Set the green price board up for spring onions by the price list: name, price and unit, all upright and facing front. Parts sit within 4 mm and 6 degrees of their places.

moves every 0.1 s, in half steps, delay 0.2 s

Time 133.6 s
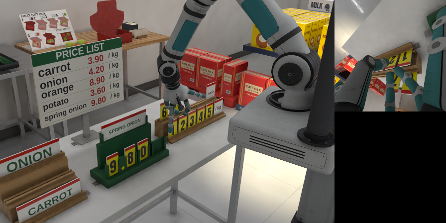C527 R523666583525591534426495567018t500483647i611464631m510514647r490514647l392465633e552522530

R572500590
R572500590
R570498590504498500500
R570498588504498502500
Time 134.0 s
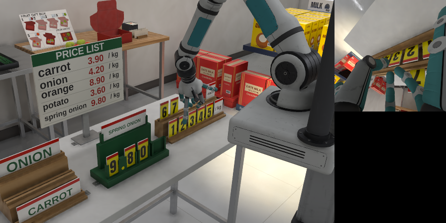C527 R538666602524590536426493567018t500483647i612464630m510514647r490514647l391465633e560524540

R572500588
R572498588
R570500588504498500500
R568502586504498502500
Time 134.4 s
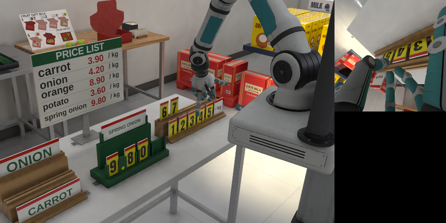C527 R553666622523590537426492567018t500483647i612464630m510514647r490514647l391465633e568527549

R560512583
R547522578
R534534571
R524538562
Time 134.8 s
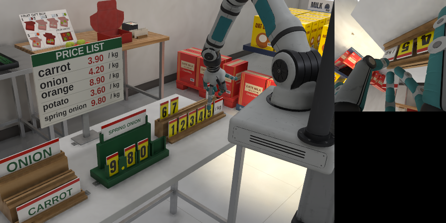C527 R565667638522590538425490566018t500483647i612464630m510514647r490514647l391465633e574531556

R517536551
R512530539
R506518522
hold
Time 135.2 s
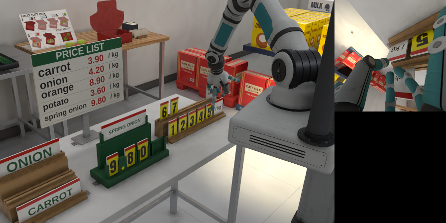C527 R570675653522590538425490566018t500483647i612464630m510514647r490514647l391465633e576542565

hold
hold
hold
hold
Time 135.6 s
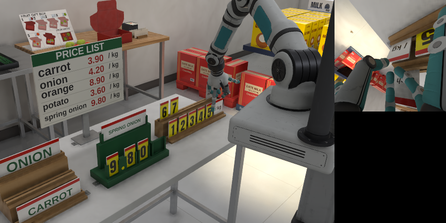C527 R571678656522590538425490566018t500483647i612464630m510514647r490514647l391465633e576545567

R500496496
hold
R500498496
R500498496
hold
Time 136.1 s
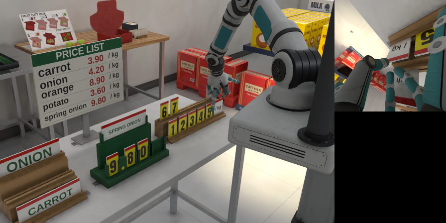C527 R571678655522590539425490566018t500483647i612464630m510514647r490514647l391465633e576545567

hold
R498510500
R494522505t500502500i501500499m499499500r501498500l496498496
R494530503t500504498m498498499r502498499l497499497
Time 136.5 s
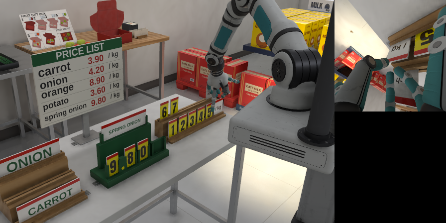C527 R570678655522590539425490566018t500483647i612464630m510514647r490514647l391465633e576545567

R498532500i499500501r502497499l499499499
R502528498t500503500i502499498m499498500r502498500l496499497
R502518498t500503501m498497500r503496500
R500506498t500503501
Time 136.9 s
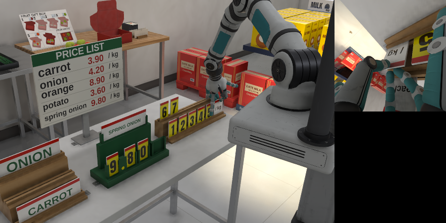C527 R569685656522590538425490566013t500487645i610464632m508512646r491512646l391465633e575550569

Rt500505500m497496500r503496500
Rt500505500m497496500r503496500
Rm497496500r504495501
Rt500502499m498499499r502498499
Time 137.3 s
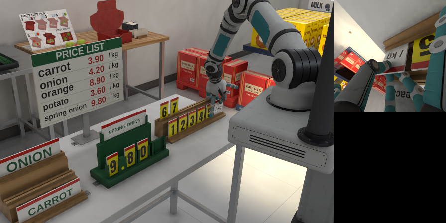C527 R569687656522590539425490566005t500491647i613463629m507509647r493509648l387464629e574552570

Rt500503497i498501501m498498497r503497496l503501503
Ri497501503l505501505
Ri497501503r502497497
R502490498i499500501l503501502
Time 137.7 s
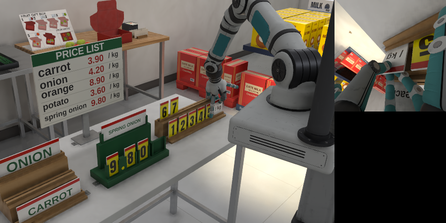C527 R569687656522590538425490566004t500491647i610464632m507509647r494508647l389464631e574552570

R502474498
R502454496
R502436496
R509424485498502498500
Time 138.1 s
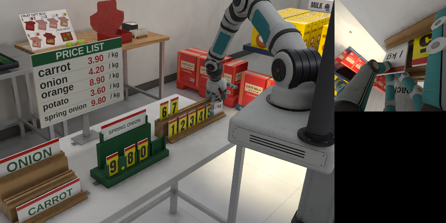C527 R570684656522590539425490566004t500492646i609465633m507509646r494508647l395466636e575550569

R519420470495504494500i499501501r502498499l496499497
R517426448493506493500
R504436427491506491500
R476454414
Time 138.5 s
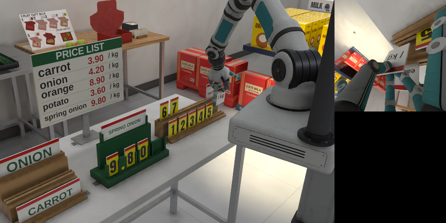C527 R573666650525590536427494568004t500491646i608465634m507509646r493509647l394466636e577536561

R450474412
R436488413
R430492416
R430492416
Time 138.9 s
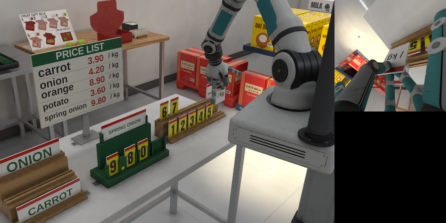C527 R564660632528590533427497569004t500491646i608465634m507509646r493509647l392465634e573526550

R432490416
R432492418
R432492418
R432492418
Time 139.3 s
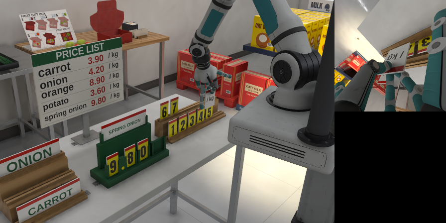C527 R549658615529590534427497569004t500491646i608465634m507509646r493508647l392465634e566522541

R432492418498500500500
R432492418
R430492418
R432492418
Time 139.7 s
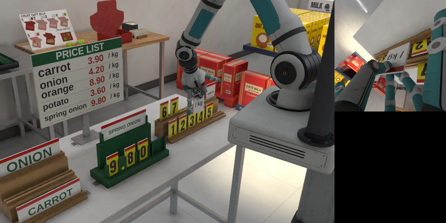C527 R537657599529590533427498569004t500491646i608465634m507509646r493508647l392465634e561520534

R432492418
R433494420
R433494422
R431500424
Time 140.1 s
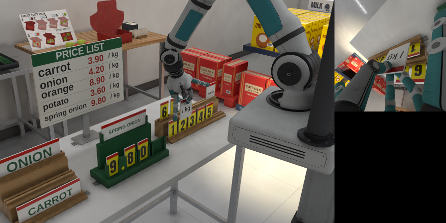C527 R520655579529590533427498569004t500491646i608465634m507509646r493508647l392465634e553518523

R425506426
R428518432
R435526444
R450534458
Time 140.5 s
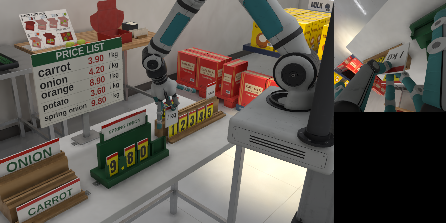C527 R504657563529590533428498569004t500491646i608465634m507509646r493509647l392465634e545522516

R465534471
R480526484
R493512493
R500500500
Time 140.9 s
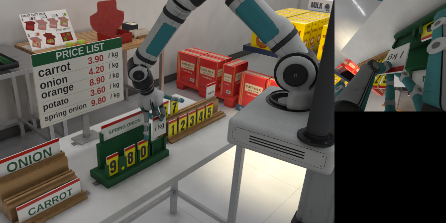C527 R496663556529590533428498569004t500491646i608465634m507509646r493509647l392465634e538527515

hold
hold
hold
hold
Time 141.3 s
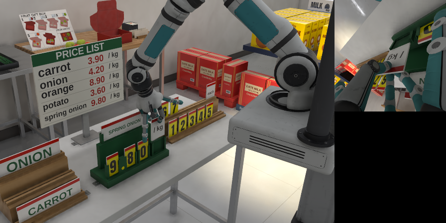C527 R495664556529590533427498569004t500491646i608465634m507509646r493509647l392465634e537528514

R504500504
hold
R504498502
hold
R504498500
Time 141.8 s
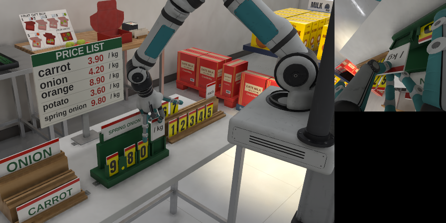C527 R495664556529590533428498569004t500491646i608465634m507509646r493509647l392465634e537528515

hold
R504502500500498502500
R504506500500496504500
R504508500
R504508500
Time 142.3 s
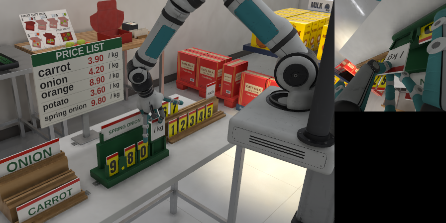C527 R495665556527590533427497568004t500491646i608465634m507509646r493509647l392465634e537528515

R504512500
R504516500
R502522500
R502528500t500504498m498498499r503497498
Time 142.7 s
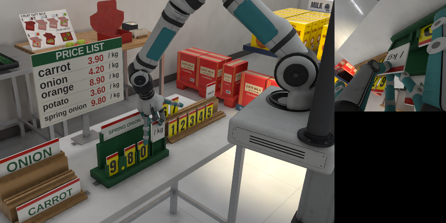C527 R496668556527590533426497568004t500491646i608465634m507509646r493508647l392465634e536529515

R502534502
R502538502500500502500
R504538500
R504534500
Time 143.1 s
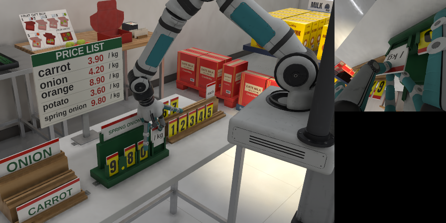C527 R495674556527590534426497568004t500492646i608465634m507509647r494509647l392465634e533532516

R504524500
R502514500
R502506500
hold
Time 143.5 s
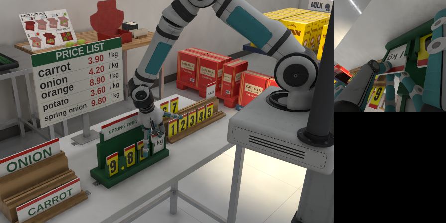C527 R496681556527590534426496568004t500492646i608465634m507509647r494509647l392465634e529538517

hold
R504498502t500502499r502497498
R504500502t500501500m499499500r501499500
R502498502t500499500m500501500r500501500
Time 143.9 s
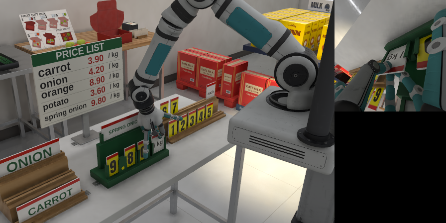C527 R496682556526590534426496568004t500492646i608465634m507509647r494509647l392465634e529538517

R502492500m501501500r500501500
R504474500r499501500
R506456497t500499500m501501500
R510440495t500497500m502503500r498503500
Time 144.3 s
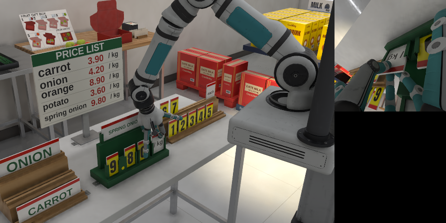C527 R495680556526590534426496567007t500490647i608465634m508510647r493510648l392465634e530536517

R515432489t500498500i501499499m500501500r500501499l499499499
R528432475t500495500i503499497m502503500r498503499l497499497
R543436460t500493500i504498496m503505500r497505499l496499496
R554442449t500490500m505508500r495507500l496499496
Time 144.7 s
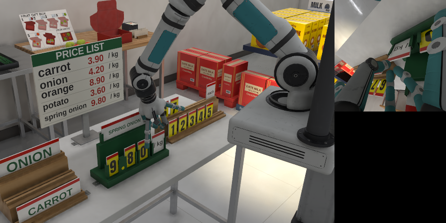C527 R497668554526591534426496567011t500488647i608465634m509512647r492511647l392465634e536529515

R559448445t500489500i503499497m506509500r494509500
R561452444t500489500m507510500r493509500l498499498
R559454445t500489500m507510500r493510500
R550462453t500489500m507510500r493510500
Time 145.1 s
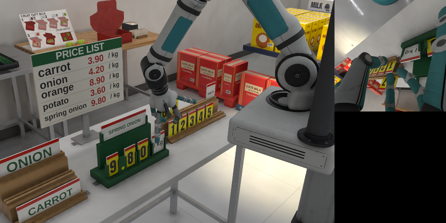C527 R509657543526590534426496567031t500476646i612464630m514519647r487519646l392465633e547517508

R537472467t500489500m507510500r493510500
R521484484t500489500m507510500r493510500l496499496
R508494495t500489500m507510500r493510500
Rt500491500r494507500
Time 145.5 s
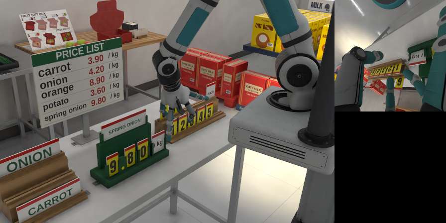C527 R518649535526590534426496567059t500463646i612463629m523531647r479530646l392465634e558510501

Rm503503500
Rm501501500r498502500
Rl496498497
hold
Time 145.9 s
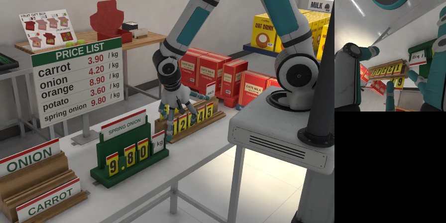C527 R518649534526590534426496568079t500452647i612463629m528539647r472538646l392465634e559509501

Rl496499496
Rl497499497
hold
hold
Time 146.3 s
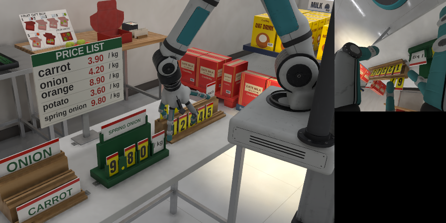C527 R518649534526590534426496568080t500452647i612463629m528539647r472539646l389464631e559509501

hold
hold
hold
hold
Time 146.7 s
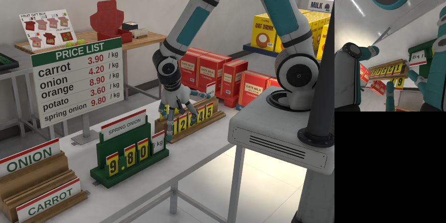C527 R518649534526590534426496568080t500452647i612463629m528539647r472539646l388463629e559509501

hold
hold
hold
